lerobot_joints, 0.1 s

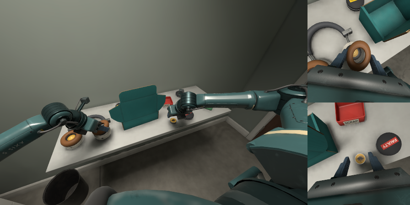R joints 79 70 -96 120 -131 66 73, 474 -319 59, 49 -10 -86, -21 -98 0, 56. L joints 66 37 -72 103 -117 68 19, 523 76 83, 36 -35 -87, -69 -72 0, 67. Torso joints 358. Base. Head -23 38. Camera 109 -34 498, 73 -31 -61, -39 -92 0
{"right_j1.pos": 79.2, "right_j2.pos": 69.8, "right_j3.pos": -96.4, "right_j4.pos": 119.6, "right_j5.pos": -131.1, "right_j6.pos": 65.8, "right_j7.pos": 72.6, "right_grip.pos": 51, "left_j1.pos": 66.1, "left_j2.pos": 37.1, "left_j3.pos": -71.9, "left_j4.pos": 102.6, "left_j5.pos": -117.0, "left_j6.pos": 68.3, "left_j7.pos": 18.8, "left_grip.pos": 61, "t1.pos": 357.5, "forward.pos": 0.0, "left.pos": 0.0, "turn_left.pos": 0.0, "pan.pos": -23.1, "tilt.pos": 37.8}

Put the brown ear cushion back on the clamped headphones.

{"right_j1.pos": 79.2, "right_j2.pos": 69.8, "right_j3.pos": -96.4, "right_j4.pos": 119.6, "right_j5.pos": -131.1, "right_j6.pos": 65.8, "right_j7.pos": 72.6, "right_grip.pos": 51, "left_j1.pos": 65.6, "left_j2.pos": 36.4, "left_j3.pos": -72.2, "left_j4.pos": 97.7, "left_j5.pos": -115.5, "left_j6.pos": 66.0, "left_j7.pos": 12.6, "left_grip.pos": 56, "t1.pos": 357.5, "forward.pos": 0.0, "left.pos": 0.0, "turn_left.pos": 0.0, "pan.pos": -23.0, "tilt.pos": 37.8}
